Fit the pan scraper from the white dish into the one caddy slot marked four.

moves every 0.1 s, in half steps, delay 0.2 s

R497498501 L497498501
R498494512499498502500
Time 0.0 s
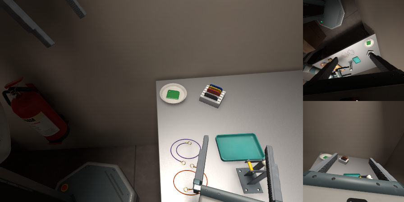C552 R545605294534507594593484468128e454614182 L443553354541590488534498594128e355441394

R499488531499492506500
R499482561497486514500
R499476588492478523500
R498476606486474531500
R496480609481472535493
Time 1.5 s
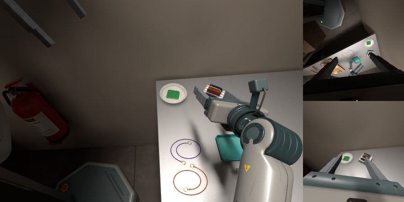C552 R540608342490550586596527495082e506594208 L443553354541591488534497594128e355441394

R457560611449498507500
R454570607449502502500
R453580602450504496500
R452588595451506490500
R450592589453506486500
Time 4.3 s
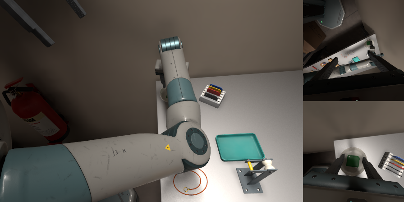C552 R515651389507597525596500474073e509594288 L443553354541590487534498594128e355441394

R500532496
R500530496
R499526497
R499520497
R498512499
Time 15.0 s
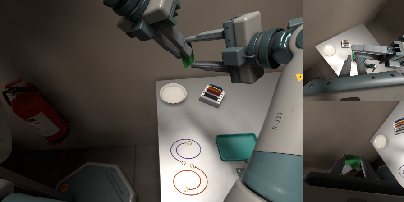C552 R522574348445547569524588460059e520588242 L517571343558579518575456450018e428466377

hold
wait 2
R496498500500498500516
hold
hold
R497498501500500500500
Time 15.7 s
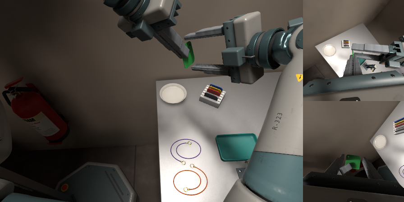C552 R522574348445547569524588460075e520588242 L518571343558579518575457450002e428466377

R496496498502500501500 L496496498501504498500
R498492495503498504500 L497494496505510498500
R500488487505496507500 L498492492509520496500
R503484481506492510500 L499488486516528495500
R502482474510490512500 L499486481519536494500
R502480471510488515500 L498484478522542493500e492492494
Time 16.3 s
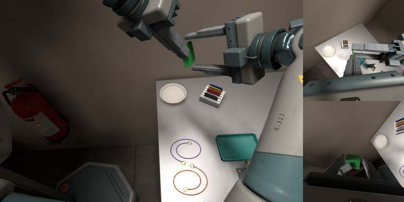C552 R523573347444545569523589461075e520588242 L518571343559579517572457446002e427466377

R499482468513488514500 L494486477524544493500
R495482466513486514500 L493486476524544493500
R494482465514486512500 L492486473524544493500
R490482463514484512500 L490486472524544493500
R488486462515484510500 L486488470524546493500
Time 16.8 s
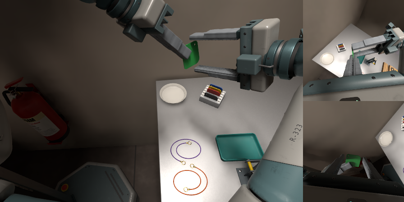C552 R524570341435535567518593469075e519589241 L518569338566574511553464423002e425464376

R484488462516484508500 L484490471524546493500
R482488461517484507500e488520505 L482490470523544494500e493490496
R478490461518482505500e488520505 L480492469525544495500
R475490462518482505500e491514500 L478492468526544493500
R471494460517482502500e497504485 L474494468526544493500
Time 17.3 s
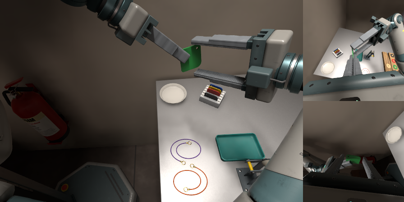C552 R522568334426523563514597481075e517592240 L516567333572570502525477406002e424462376

R471494462517482502500e498498478 L473496470526544493500
R469496461516482500500 L470496471525544495500
R466498462517482498500 L469498470525544495500
R463498462516482495500e496498478 L466498471524544493500
R461500463517482493500e498496474 L464500470524544493500e499508524
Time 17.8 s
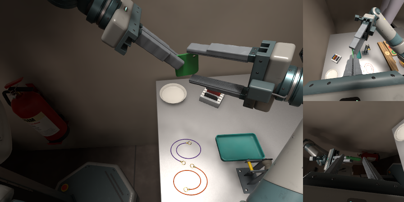C552 R517566326418514556513599494075e516594237 L512566326574567492495494400002e421460375

R458500464515482492500 L463502471524544493500e500514534
R461502470513484493500 L466502475522540496500e502516535
R467502476510488494500 L470500480518532496500e502514530
R474500484507490495500 L478500486513522498500e502512522
Le503508511
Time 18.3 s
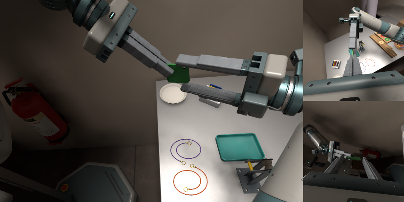C552 R511567319413512548517598506075e515594232 L506566320572567482466512407002e420460379

L493498496503506499500
hold
L496498500
hold
hold
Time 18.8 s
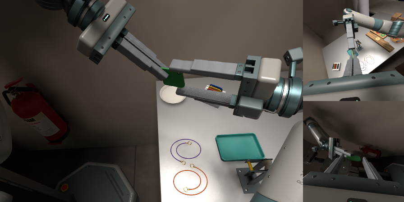C552 R508567317411512544519598510075e514595231 L504566319571567479457517411002e420461382

R496498500500500500475
hold
hold
hold
R497498501 L497498501501500498524
hold
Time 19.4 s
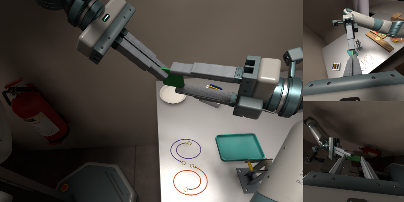C552 R508567317411512544518598510059e514595231 L503567319571567479457517411002e420461382

hold
hold
R498498499 L492494502500500500519
R501498498e506490494 L482484504
R508504506498502499500e511480492 L471474507
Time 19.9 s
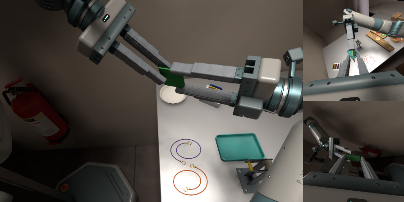C552 R508567317411512544518598510059e514595232 L504567319571567479457518411026e420461382

R516514520495504497500e514476499 L463466510
R528532542489508494500 L460464511
R538556570484512492500 L462466512
R543574593479514489500 L465470511
R547588607474516486500 L469472511
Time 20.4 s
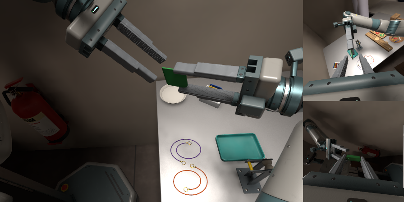C552 R510569318412513545519598509059e516592231 L500563320571567479457518411045e414457383

R547594611469518481500 L470474509
R547600611467518476500 L471474507
R546602606465516472500 L472476506
R546604601464514470500 L477480506
R544602596463514467500 L482484504
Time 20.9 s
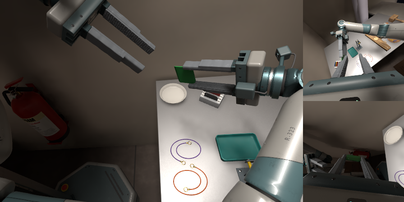C552 R520586339418529550528595489059e519589245 L493557322571567479457518411045e407452383

R546600588463512462500 L488490505
R546594576463510460500 L491492504
R547586566463508458500
R547578557464506456500 L493496501
R547570548465504454500 L493496501
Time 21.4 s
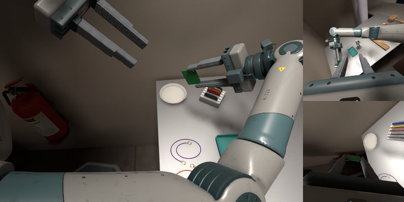C552 R528605356430554546543584467059e522583262 L491554322571567479457518411045e403450383

R549564540467502455500 L493496501
R550556533467500455500 L493496501
R551550527468498454500
R551544523468498454500
R553538519471496453500
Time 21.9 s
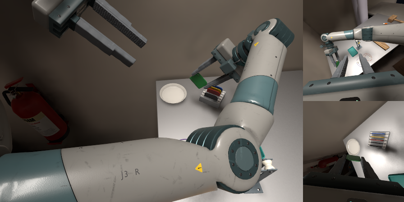C552 R539621367452583530564556448059e523575277 L490554323571567479457518411045e402449383

R555530516473496454500
R554526513473494454500
R552524512473494456500
R545526508478496461500
R534532504484496471500
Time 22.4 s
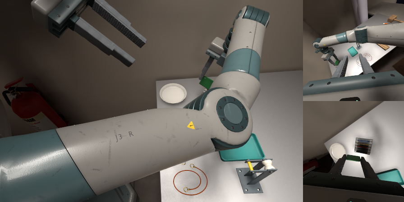C552 R549629371480597511578523442059e521567289 L490554323571567479457518411045e402449383

R521534502490498481500
R512532499
R503524499
R498514499
hold
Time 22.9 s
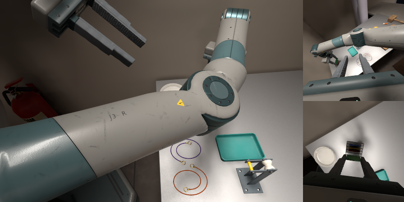C552 R556635372498600500582501442059e518566297 L490554323571567479457518411045e402449383

hold
hold
hold
R496504500
R496508500501498498500
R496516500
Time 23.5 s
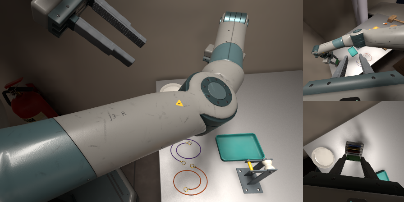C552 R557638372499600499582500442059e518567297 L490554323571567479457518411045e402449383

R496522498
R496524498500498500500
R496524498
R497520501
R497516501
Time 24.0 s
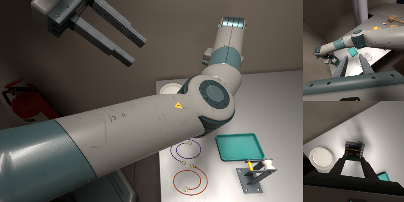C552 R557642372500600500582500443059e517569297 L490554323571567479457518411045e402449383

R497512501
R498508499
hold
hold
hold
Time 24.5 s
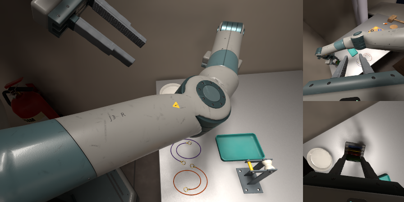C552 R557645373500600500583500444059e516570298 L490554323571567479457518411045e402449383

hold
R496500498
R496504498
R498512499
R498518499
R497522501
R496522500
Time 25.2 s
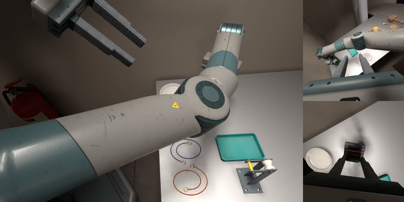C552 R557646373500600499583500444059e516570298 L490554323571567479457518411045e402449383

R496520500
R496518498
R498512499
R498508499
hold
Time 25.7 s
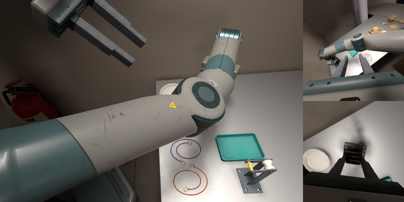C552 R557651373499600499583500444059e514572300 L490554323571567479457518411045e402449383

hold
hold
R498502499500502500521
hold
hold
hold
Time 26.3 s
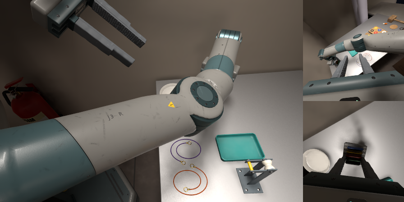C552 R557652373499600499583500444070e514572300 L489553323571567479457518411045e402449383

R496494498
R496486498
R496472498
R496450498502500496500
R496430498506500494500
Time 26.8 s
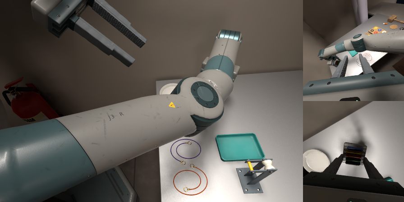C552 R557652373499600499582500443080e514573300 L490554323571567479457518411045e402449383

R490416493511500488500e532494435
R484408487517500482500
R472410476522500475500
R460412465523500474500
R454424459522498475500
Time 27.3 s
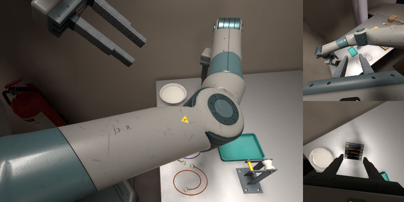C552 R556638372507600506582498443080e519571290 L490554323571567479457518411045e402449383

R453438461520498479500
R461458470515500485500
R474476481
hold
hold
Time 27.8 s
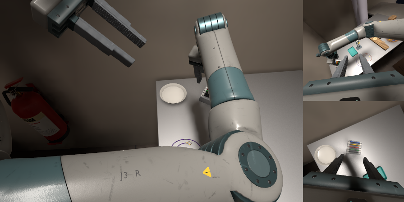C552 R549626365522596519582493443080e525572269 L490553323571567479457518411045e402449383

hold
hold
hold
hold
hold
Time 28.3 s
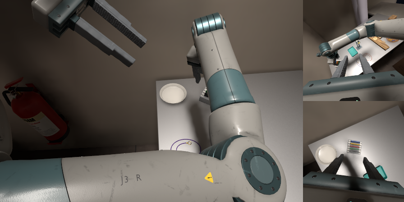C552 R548624364523595520581493442080e526572267 L490554323571567479457518411045e402449383

hold
hold
hold
hold
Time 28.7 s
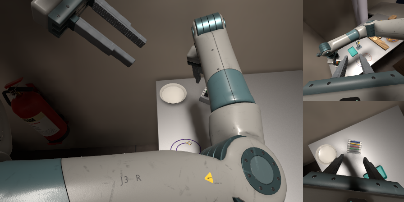C552 R548624364522595520581493442080e526572267 L490554323571567479457518411045e402449383

hold
hold
hold
hold
R497498501
done
